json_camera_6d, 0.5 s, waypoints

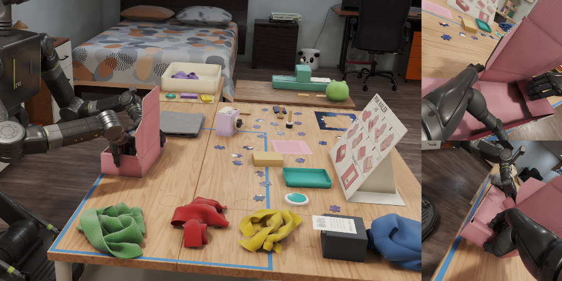R -321 69 1785, -1 88 48, 18 -47 86, 36, tips 15 21 124, 21 72 126, 4 72 125, -12 73 122, -27 75 109. L -273 -6 1960, -22 74 -64, -97 -23 6, 96, tips 15 36 106, 20 -130 107, 4 -130 108, -12 -130 105, -31 -125 83. Base. Camera 1523, 4 -93 -37
{"right": {"position": [-0.321, 0.069, 1.785], "rotation": [-0.983, -0.100, 0.155, 0.184, -0.470, 0.863], "gripper": 0.036, "thumb": [0.015, 0.021, 0.124], "index": [0.021, 0.072, 0.126], "middle": [0.004, 0.072, 0.125], "ring": [-0.012, 0.073, 0.122], "little": [-0.027, 0.075, 0.109]}, "left": {"position": [-0.273, -0.006, 1.960], "rotation": [0.102, -0.633, -0.768, -0.971, -0.231, 0.062], "gripper": 0.096, "thumb": [0.015, 0.036, 0.106], "index": [0.020, -0.130, 0.107], "middle": [0.004, -0.130, 0.108], "ring": [-0.012, -0.130, 0.105], "little": [-0.031, -0.125, 0.083]}, "base": [0.000, 0.000, 0.000]}

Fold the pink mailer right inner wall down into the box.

{"right": {"position": [-0.312, 0.090, 1.783], "rotation": [-0.983, -0.101, 0.156, 0.183, -0.371, 0.911], "gripper": 0.000, "thumb": [0.019, 0.061, 0.111], "index": [0.020, 0.045, 0.117], "middle": [0.005, 0.057, 0.121], "ring": [-0.012, 0.062, 0.122], "little": [-0.028, 0.065, 0.109]}, "left": {"position": [-0.274, -0.003, 1.961], "rotation": [0.091, -0.634, -0.768, -0.973, -0.222, 0.068], "gripper": 0.096, "thumb": [0.009, 0.034, 0.108], "index": [0.021, -0.130, 0.107], "middle": [0.003, -0.130, 0.109], "ring": [-0.013, -0.131, 0.105], "little": [-0.031, -0.126, 0.082]}, "base": [0.000, 0.000, 0.000]}
